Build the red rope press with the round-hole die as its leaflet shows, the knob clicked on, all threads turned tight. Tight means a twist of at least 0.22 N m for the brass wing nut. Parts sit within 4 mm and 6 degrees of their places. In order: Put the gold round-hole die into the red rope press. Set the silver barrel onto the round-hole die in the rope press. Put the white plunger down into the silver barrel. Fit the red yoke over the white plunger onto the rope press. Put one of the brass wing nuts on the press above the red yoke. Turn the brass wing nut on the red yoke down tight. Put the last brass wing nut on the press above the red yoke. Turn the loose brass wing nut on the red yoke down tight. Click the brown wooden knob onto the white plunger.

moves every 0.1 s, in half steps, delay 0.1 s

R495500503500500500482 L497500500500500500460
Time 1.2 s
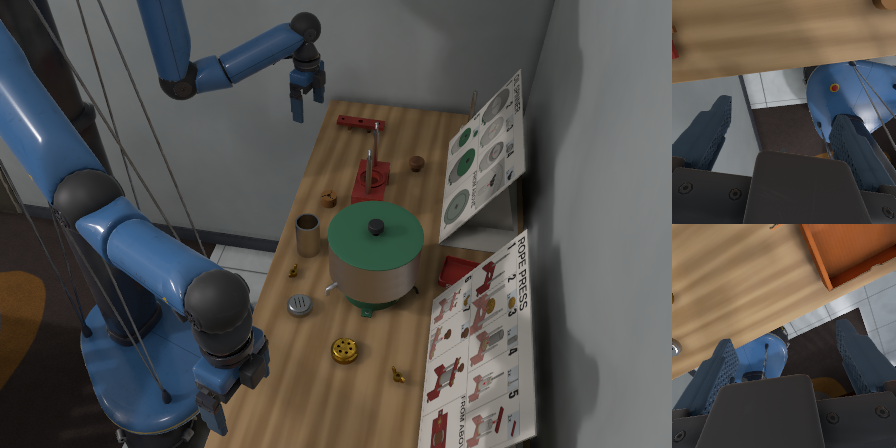C546 R468702356500600500452500412094e408654412 L482731581500600500452500412094e406691557

R489510509500498500500 L505498491499502499460
R480526517500494500500 L519496476497502495460
R466548526500490500500 L537494455495504490500
R450570535500486500500 L554488433492508485460
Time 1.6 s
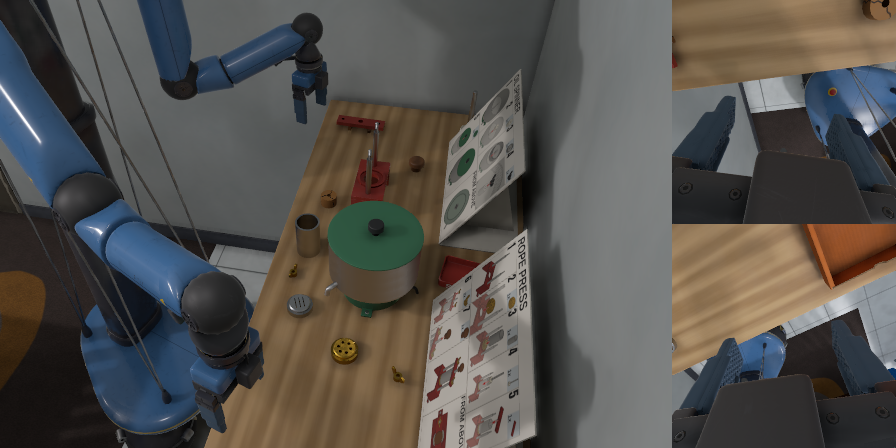C546 R466705358500600500454500411086e406657413 L484730578502600499451500413087e407691557

R440586543500484500500 L562486422491508484472
R436594547500482500500 L561486423489508485500
R436592547500480500500 L550488435489506488500
R440584543500482500500 L534490456492504491500
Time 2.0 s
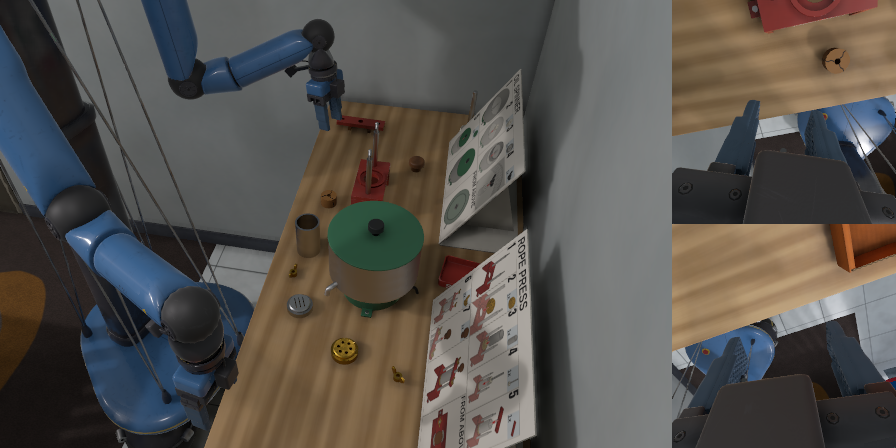C546 R453725368500600500467500406076e395672423 L499727561513599492446500416045e412691558

R452566535500486500500 L517496478495502493500
R466546526500492500500 L507498493
R481524515500496500500
R492508506
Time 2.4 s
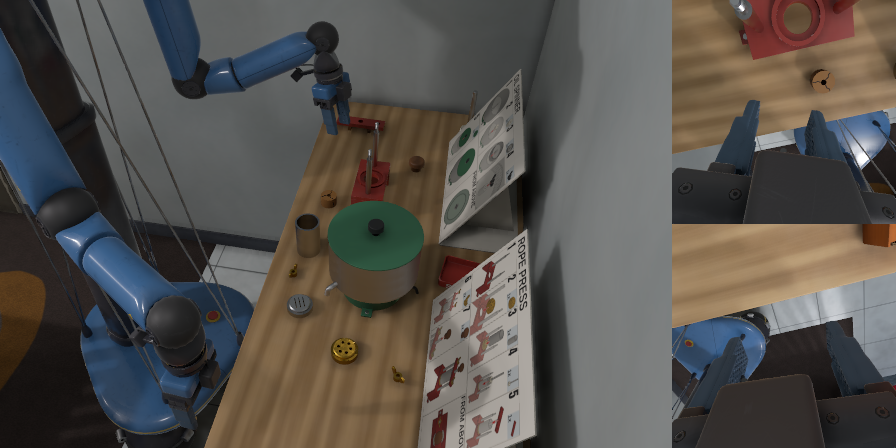C546 R444738374499600500476500403076e385680431 L502726556517598489445500417045e414691557

hold
hold
hold
hold
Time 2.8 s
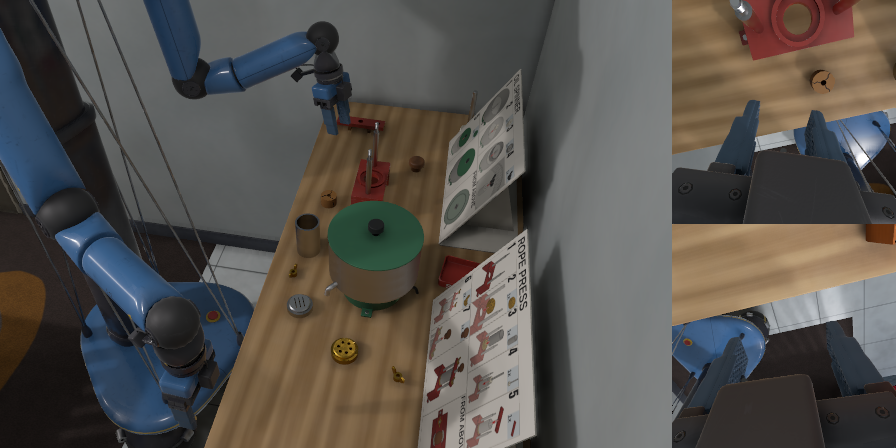C546 R444739375499600500476500403076e385680432 L503726556517598489445500417045e414691557

R496500502
R495500503 L495502503
hold
L497500503
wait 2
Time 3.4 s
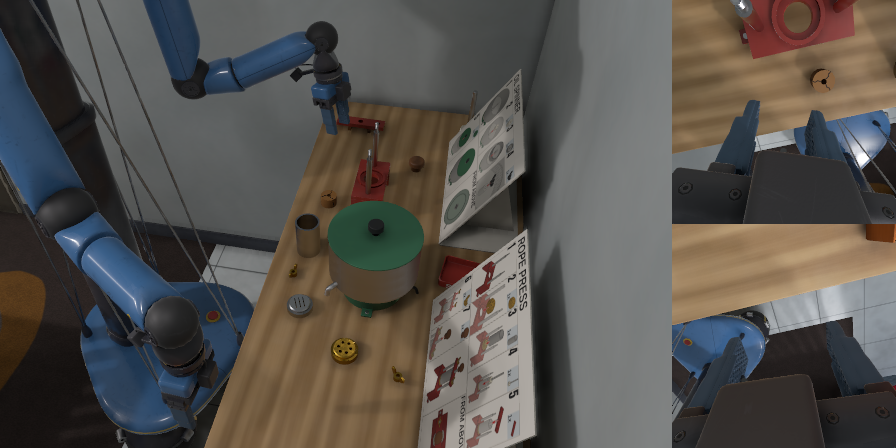C546 R443739375499600500476500403076e385681432 L502726556517598489445500417045e414691557

hold
B504502505
B510506514
B516510523
B521513530
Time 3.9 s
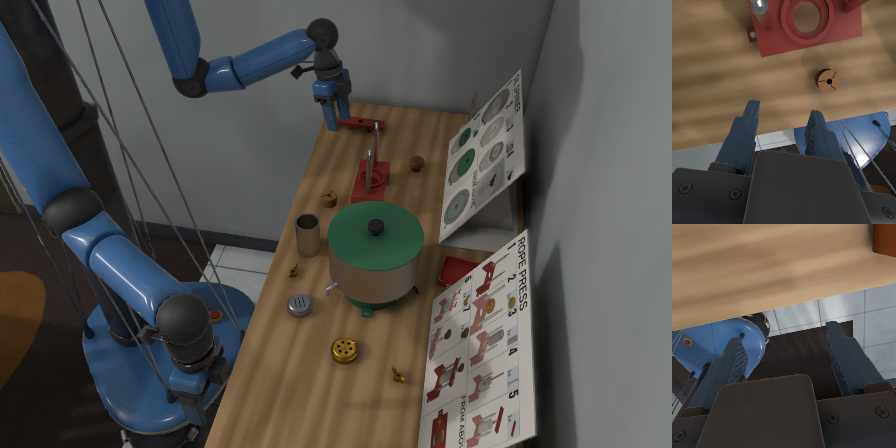C546 R447739376500600500478500402076e388681433 L503725559517598489446500416045e415691558

B525515536
B528517540
B530519542
B530519543
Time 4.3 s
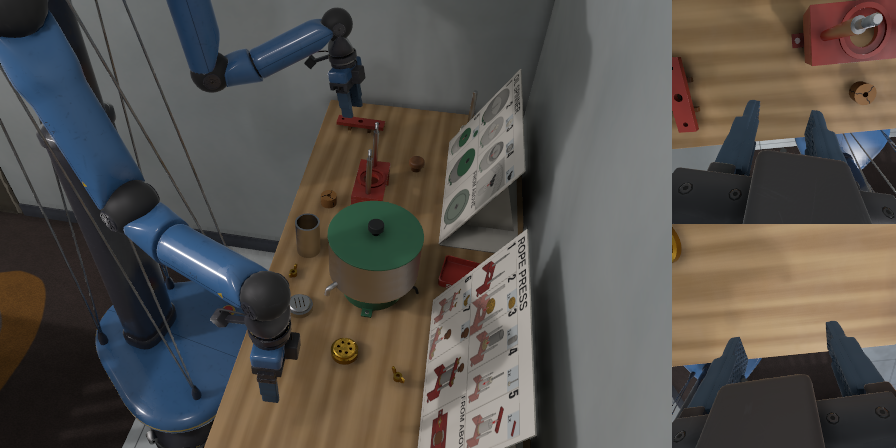C546 R480739389499600500490500400076e410681437 L512726577518598491457500410045e423691565

B529518542
B526516538
B523514533
B518511527
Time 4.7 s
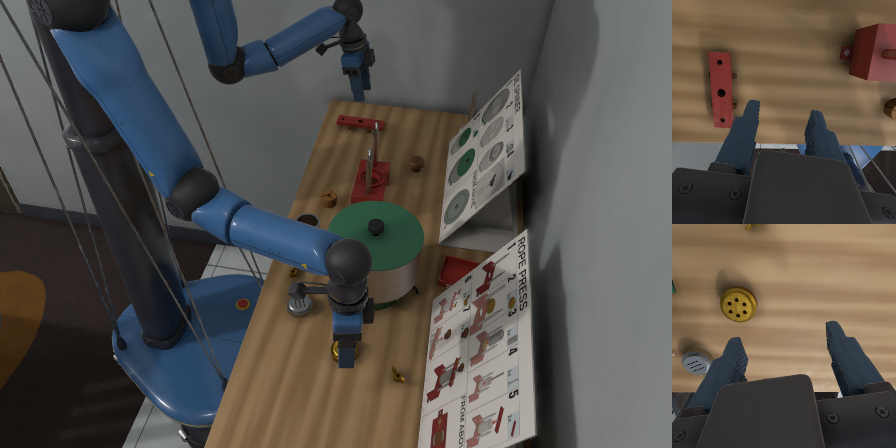C546 R510739406499600500503500400076e435681445 L519726597519598494469500405045e432691573

R493498499 B513507519
B506504510
hold
hold
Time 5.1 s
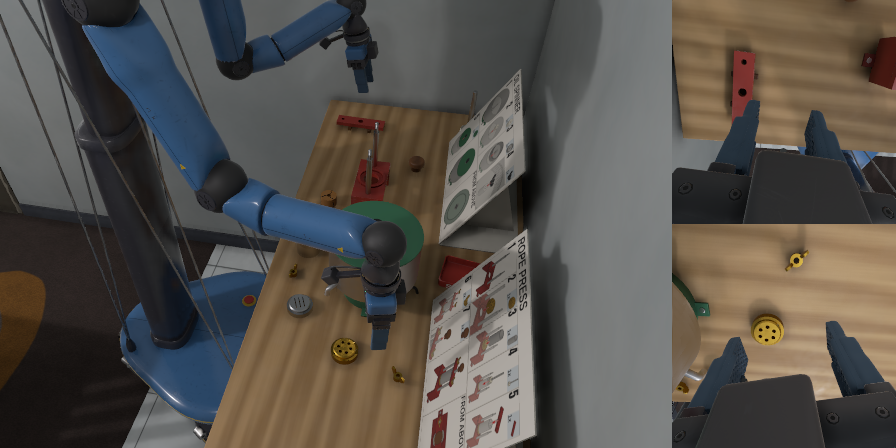C546 R521739414499600500508500400076e447681450 L521726605519598494473500404045e436691578

hold
hold
hold
hold
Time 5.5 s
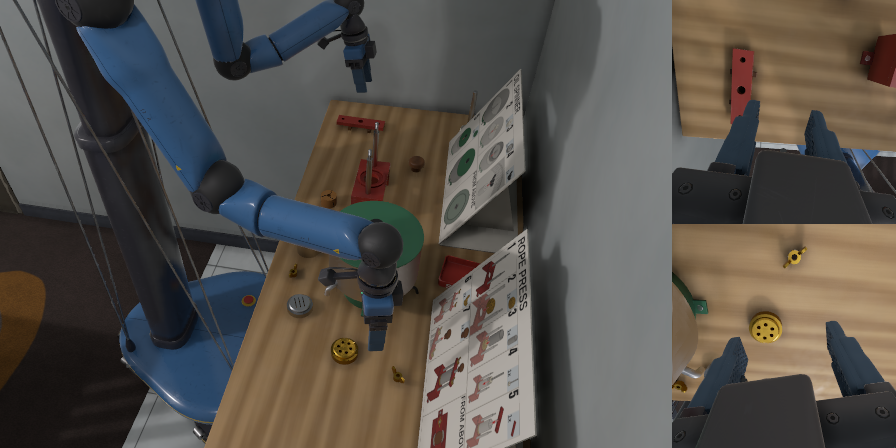C546 R520739413499600500507500400076e447680450 L520726604519598495473500404045e435691578

hold
hold
hold
hold
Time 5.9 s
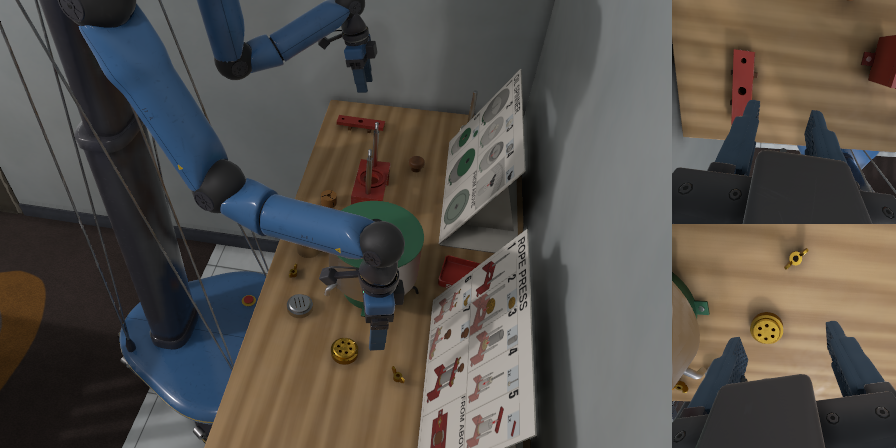C546 R520739414499600500507500400076e447680450 L520726604519598495473500404045e436691578

R489510506500496500500
R480522514500490500500
R464536522500482500500
R453546528500476500500
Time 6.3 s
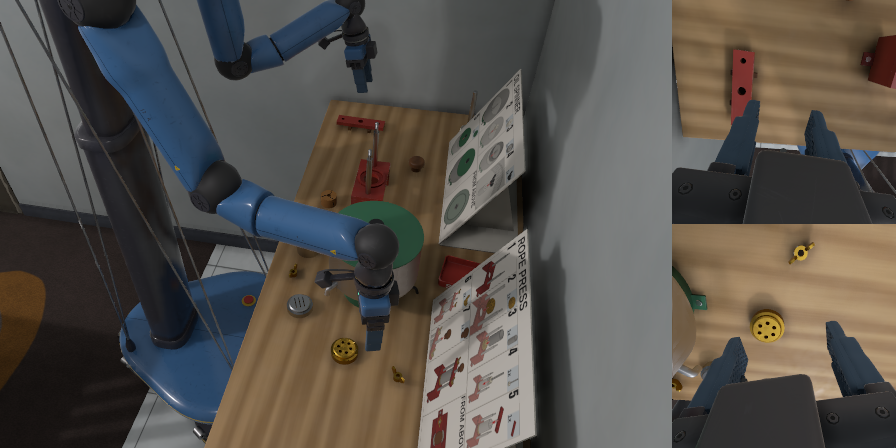C546 R518741415499600500511500401076e445682451 L520726604519598495473500404045e436691578

R451550528501476499500
R456546525500478497500
R466536520499484499500
R478524515500490500500
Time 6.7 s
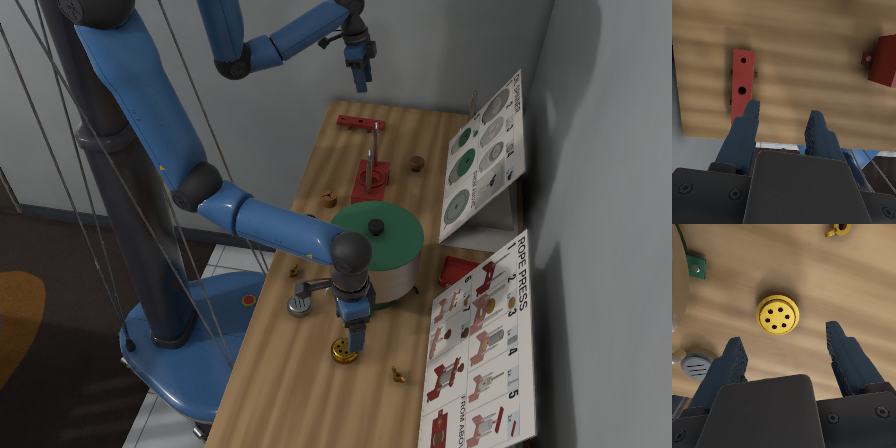C546 R508752421500600500530500405076e435686456 L520726604519598495473500404045e436691578

R489512506
R496502502500498500500
hold
hold
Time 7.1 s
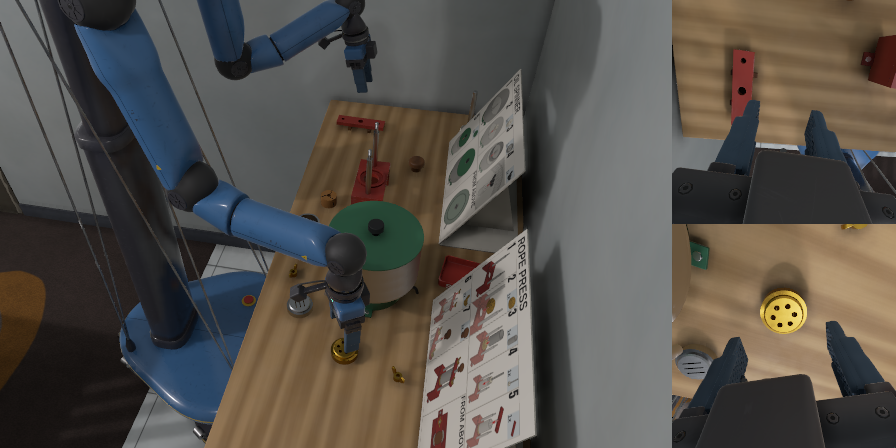C546 R506754422500600500533500406076e432687457 L520726604519598495473500404045e436691578

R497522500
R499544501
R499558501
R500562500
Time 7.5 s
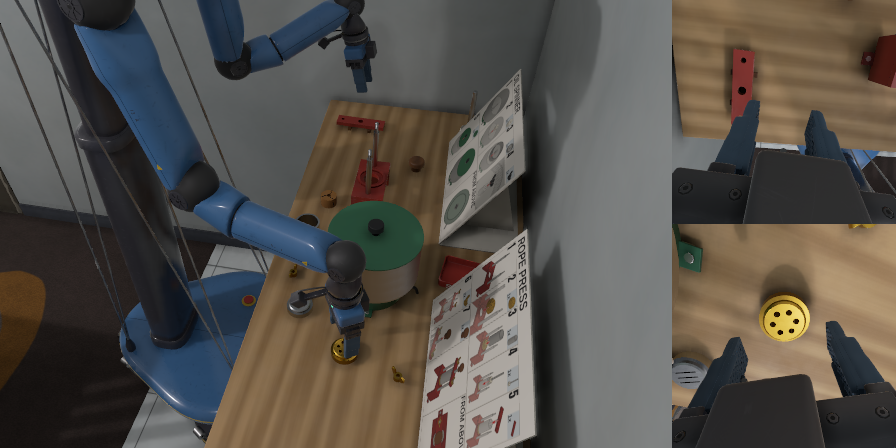C546 R506761422500600500533500406076e433687457 L520726604519598495473500404045e436691578

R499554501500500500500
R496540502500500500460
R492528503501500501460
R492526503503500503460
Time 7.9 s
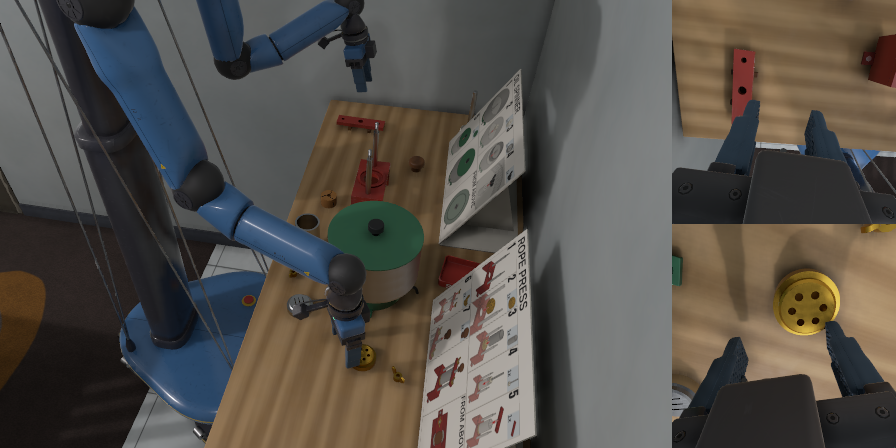C546 R507769422502600498533498406076e436686456 L519726605520598494473500404045e436691578

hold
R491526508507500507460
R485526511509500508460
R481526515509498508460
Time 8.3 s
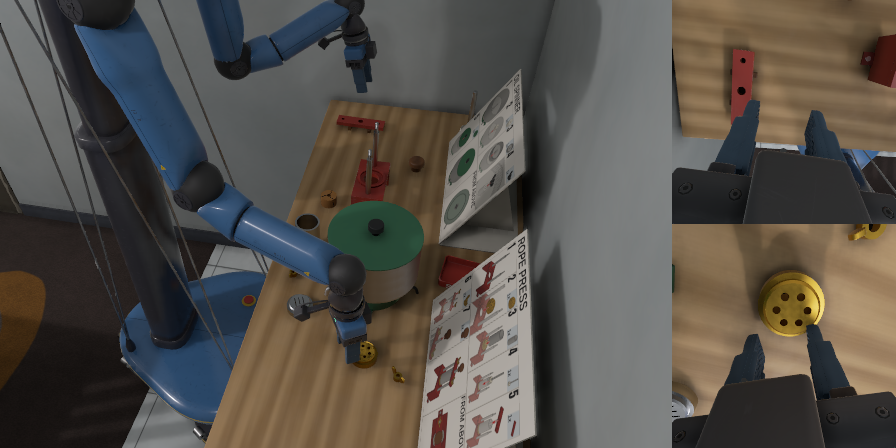C546 R509769420504600496532496405035e435686456 L520726604519598495473500404045e436691578

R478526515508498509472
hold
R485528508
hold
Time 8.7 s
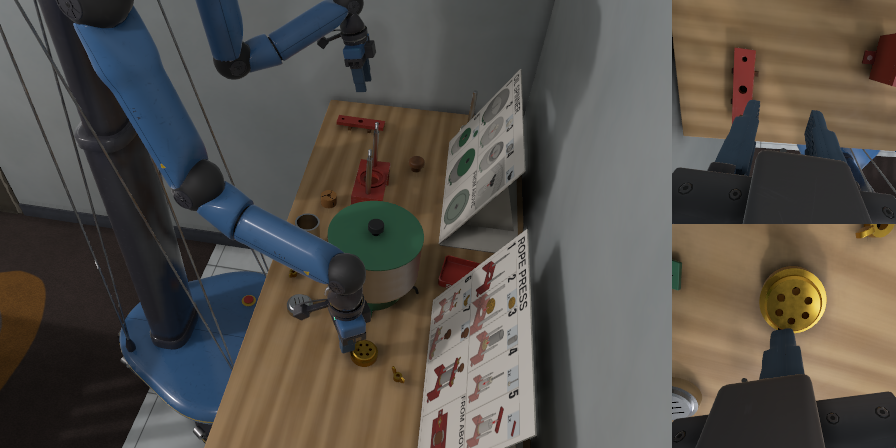C546 R508768422503600498533497406000e436686456 L519726605520598494473500404045e435691578

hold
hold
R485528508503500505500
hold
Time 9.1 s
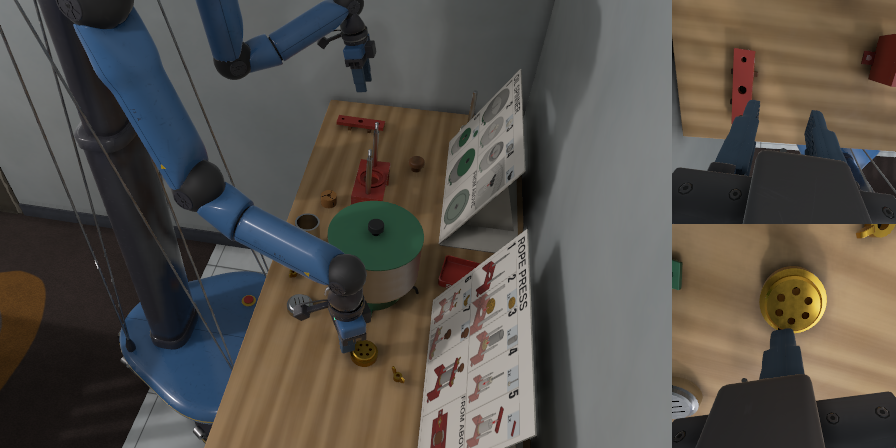C546 R508768422502600499533498406000e436686456 L519726605520598495473500404045e436691578

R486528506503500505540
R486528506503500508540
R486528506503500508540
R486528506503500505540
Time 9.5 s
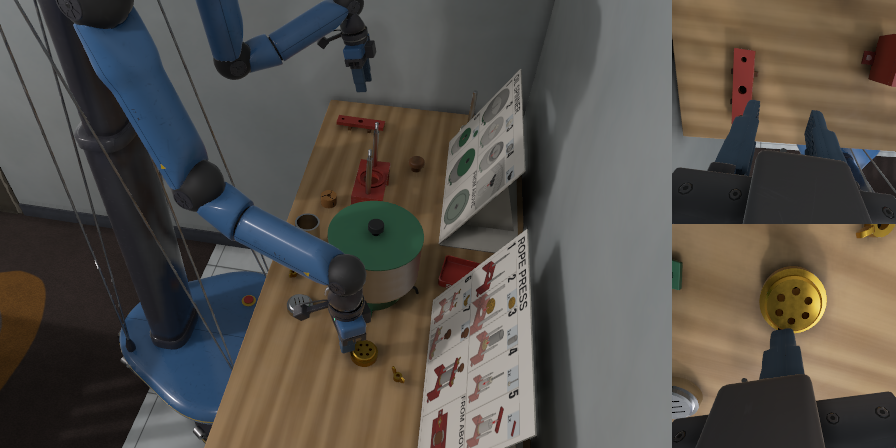C546 R508768422502600499533498406000e436686455 L519726605520598494473500404045e436691578

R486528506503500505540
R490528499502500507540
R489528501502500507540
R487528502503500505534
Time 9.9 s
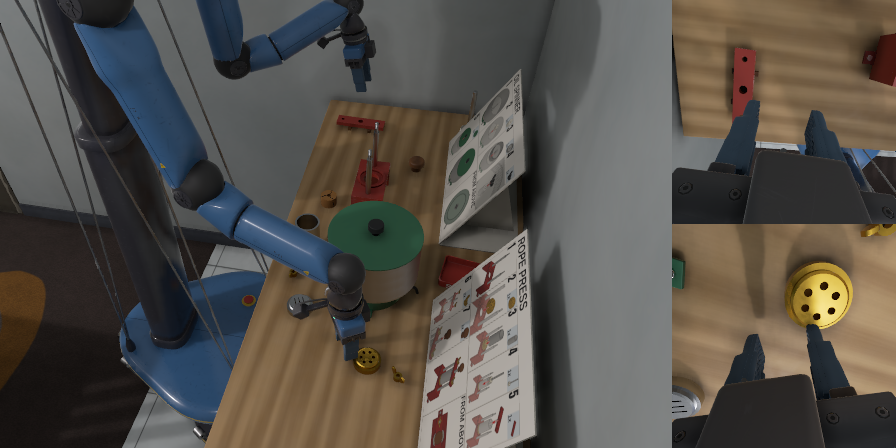C546 R508769422502600498533498406049e436686456 L519726605520598494473500404045e436691578

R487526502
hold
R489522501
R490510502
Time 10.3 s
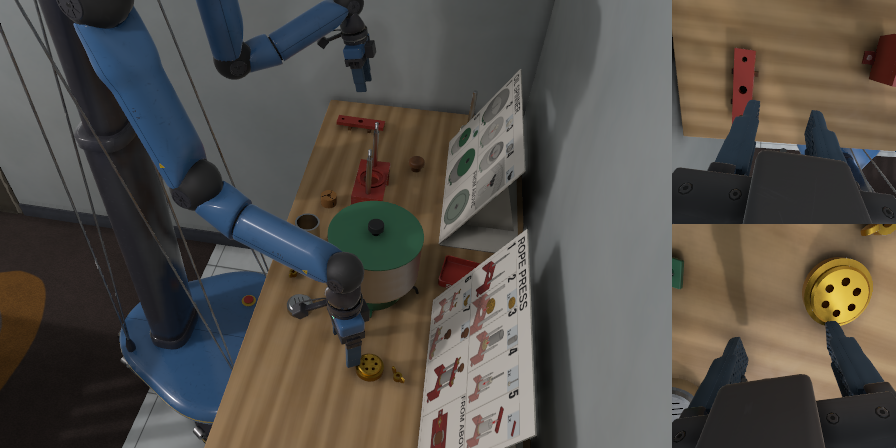C546 R507769422503600497533496406075e435686456 L519726605520598494473500404045e436691578

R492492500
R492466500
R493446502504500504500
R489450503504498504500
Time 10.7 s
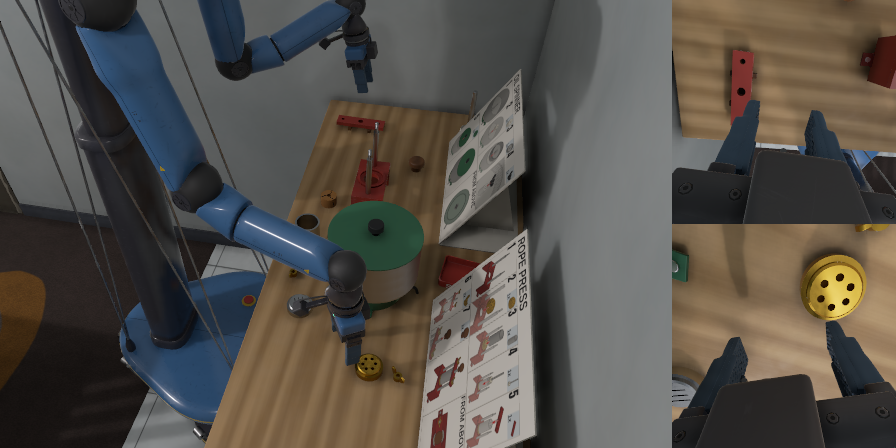C546 R507764422500600500533500406076e434687457 L520726604519598495473500404045e436691578

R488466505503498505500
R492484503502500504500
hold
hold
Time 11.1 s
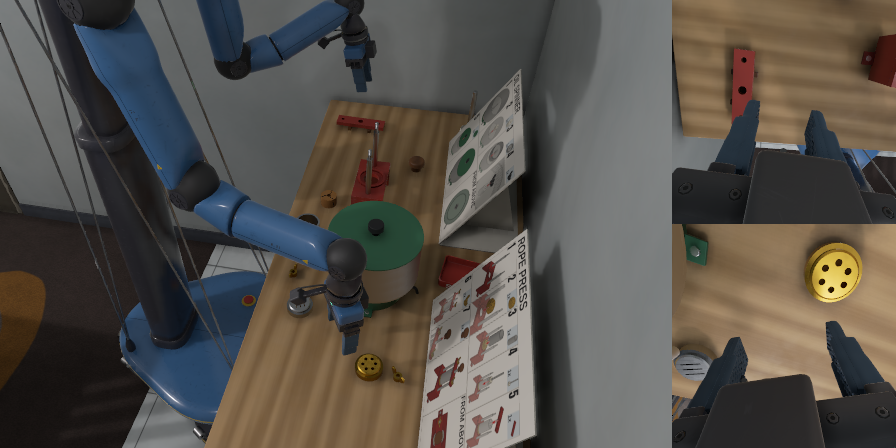C546 R505758423498600501534502406076e433687457 L520726604519598495473500404045e436691578

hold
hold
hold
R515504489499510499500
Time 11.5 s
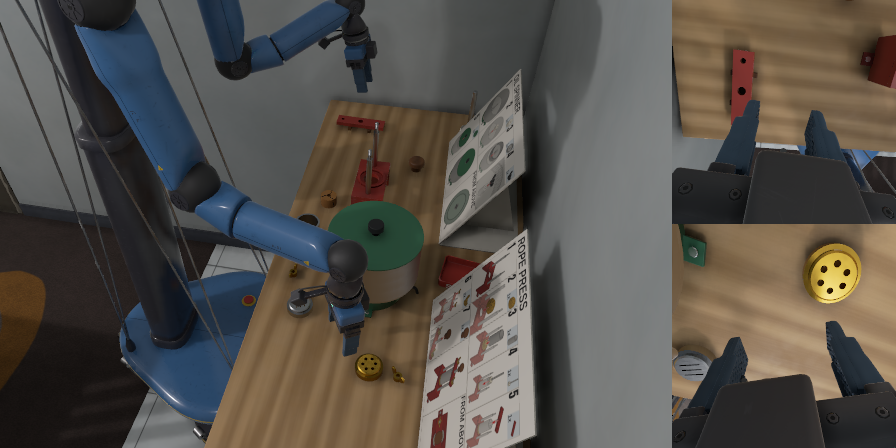C546 R505758423497600502534502406076e433687457 L520726604519598495473500404045e436691578

R535508475499520499500
R554514460497530497500
R561520453498534496500
R543534466498524496500
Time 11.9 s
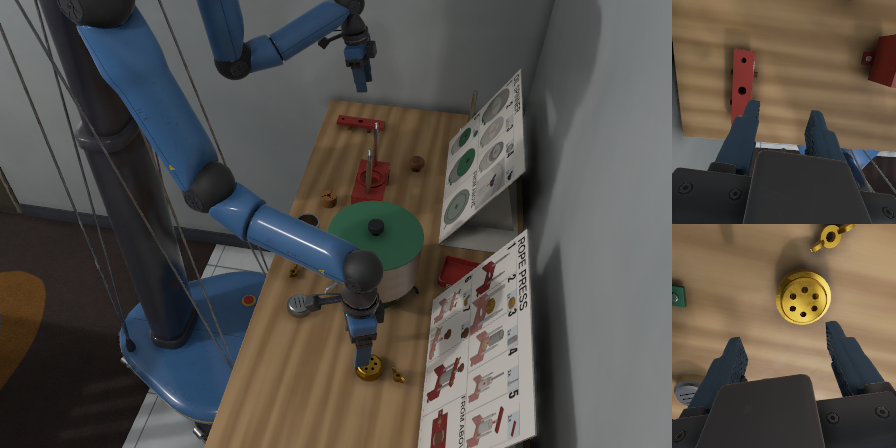C546 R515760416499600500517501401076e442683452 L520726604519598495473500404045e436691578

R518548486499512499500
R501548499
R496534502499500499460
R495518503499500499460
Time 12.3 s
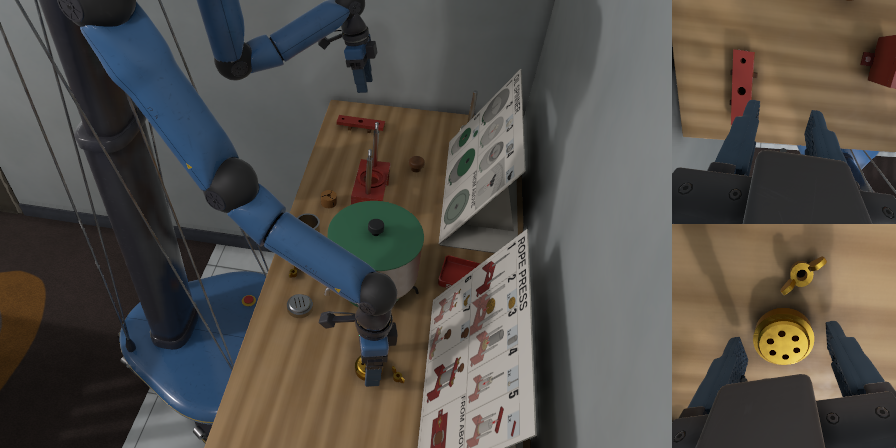C546 R519770413499600500508500400076e453676446 L520726604519598495473500404045e436691578

R496504502500500500460
R496498502500500500460
R496498502501500499460
R495498503500500497490
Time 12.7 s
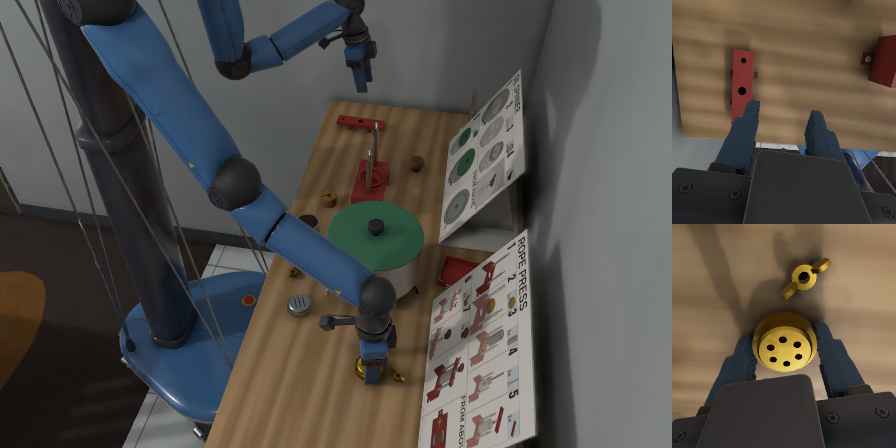C546 R519772413499600500508500400057e455675445 L520726604519598495473500404045e435691578

R495498503499500499490
R495498503500500500490
hold
hold
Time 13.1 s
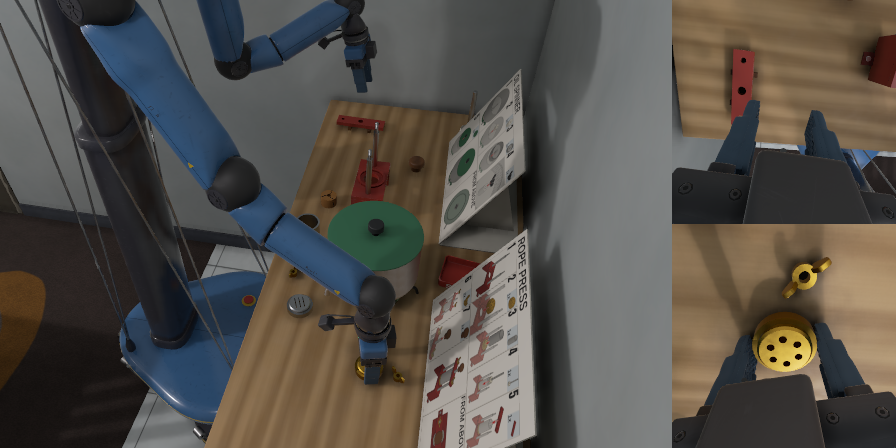C546 R519772413500600500508500400057e454675445 L520726604519598495473500404045e436691578

hold
hold
R496478502
R497454500
R502424504500498497500
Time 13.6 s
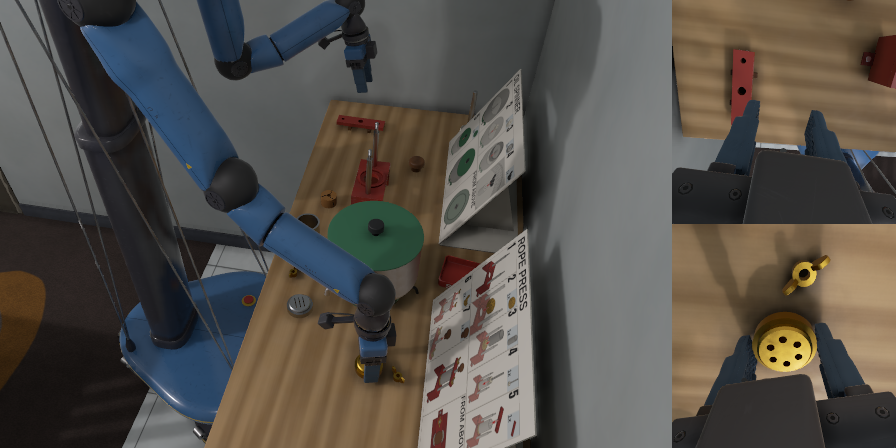C546 R519769413500600500508500400057e453676446 L520726604519598495473500404045e436691578

R503402511501496496500
R508388521501494493500
R513382528501492493500
R516384536501490493500
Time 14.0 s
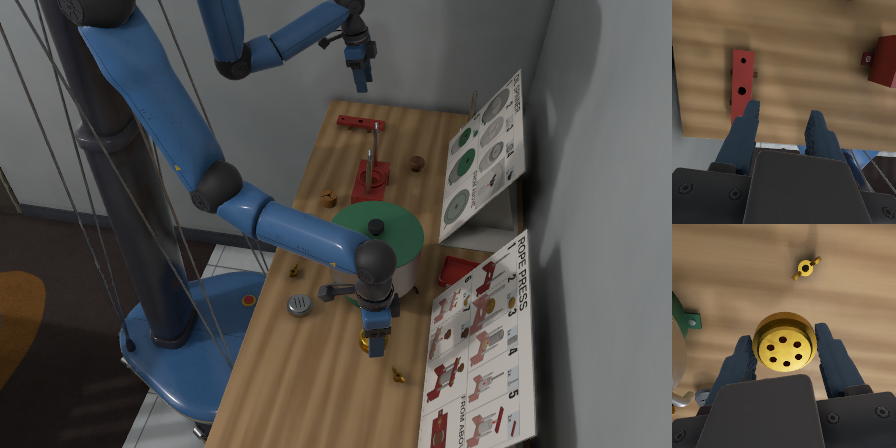C546 R521747416504600500511500401057e445681451 L520726604519598495473500404045e436691578

R520388547501490490500
R519398563501492490500
R517406577502492491500
R515420591503492494500
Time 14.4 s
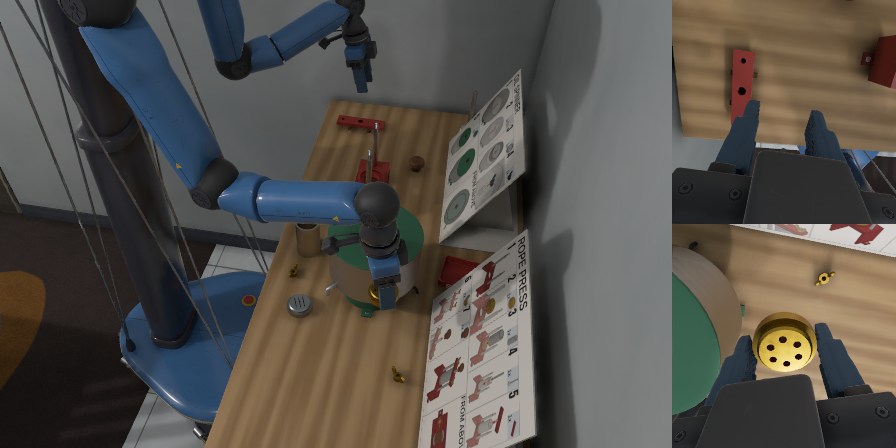C546 R525724427511599501518499402057e444683455 L520726604519598495473500404045e436691578

R514436604503494494500
R512452613501494493500
R509464618503494494500
R507474621503492494500
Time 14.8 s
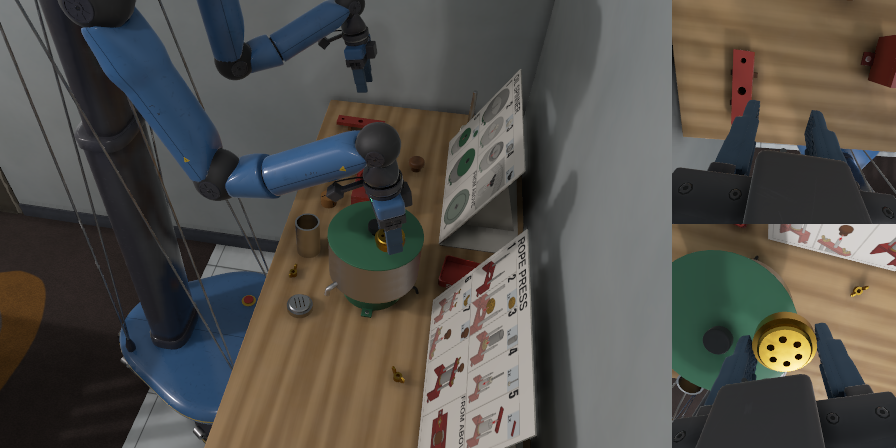C546 R528711450516599503523499403057e444683461 L520726604519598495473500404045e436691578

R501480622503490494500
R497484623503490494500
R497488623503488494500
R493494622501484499500
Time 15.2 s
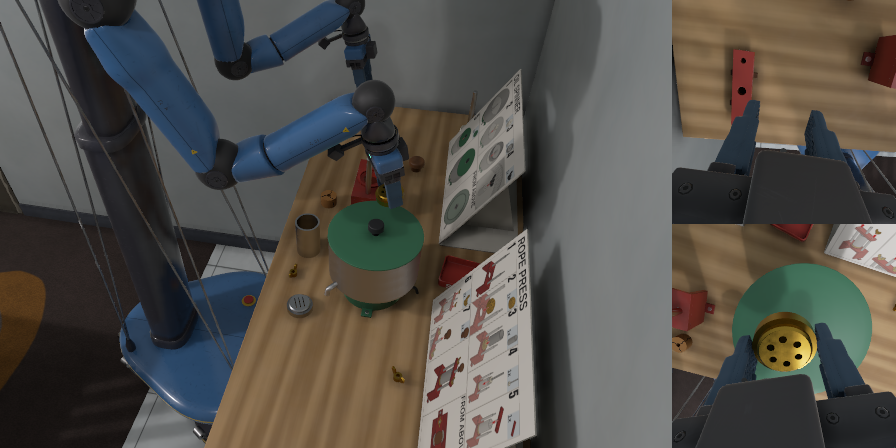C546 R529708474519598505529500404057e444684470 L520726604519598495473500404045e436691578

R488500624500482500500
R484504623500480503500
R480508621499478507500
R474514619495476512500
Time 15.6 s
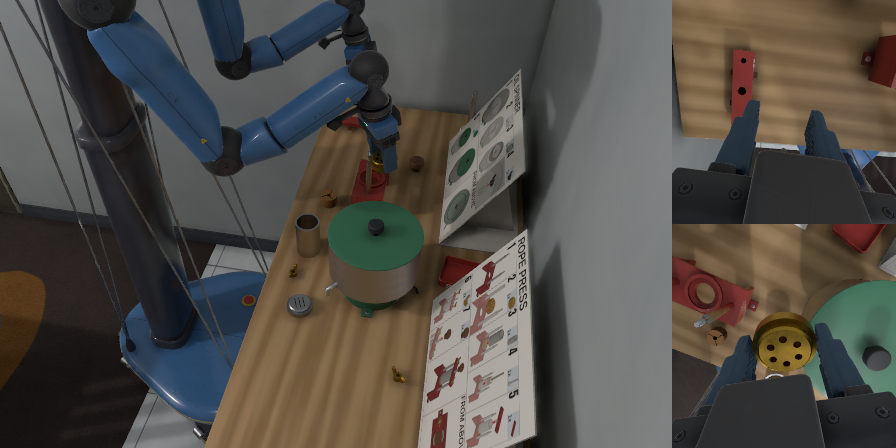C546 R527708504517598508543500410057e444683478 L520726604519598495473500404045e436691578

R472518615492474512500
R472520604491474513500
R471520589491476513500
R477514565492480512500
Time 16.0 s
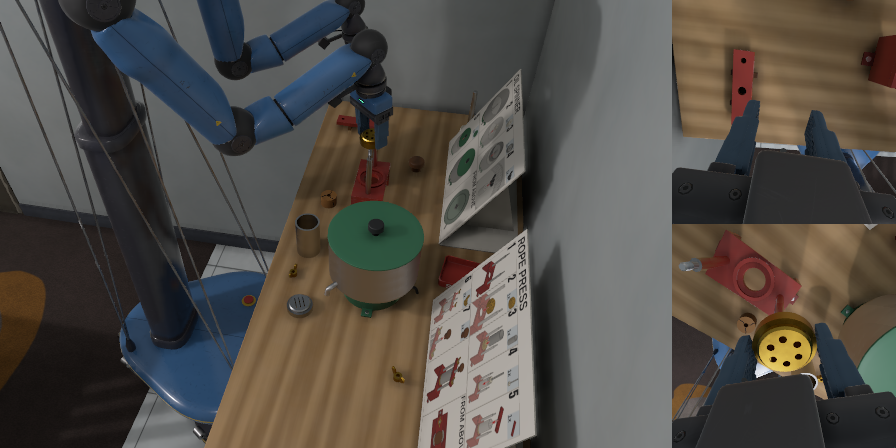C546 R521712529506600503560499420057e448679489 L520726604519598495473500404045e436691578

R485508540495486509500
R491504519
hold
hold
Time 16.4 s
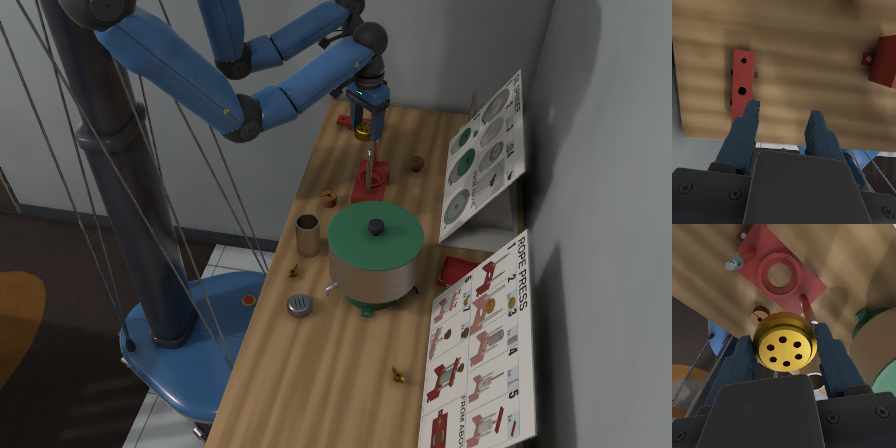C546 R519715537500600500566500425057e451676496 L520726604519598495473500404045e436691578

hold
R509504511
R521514524
R521534524
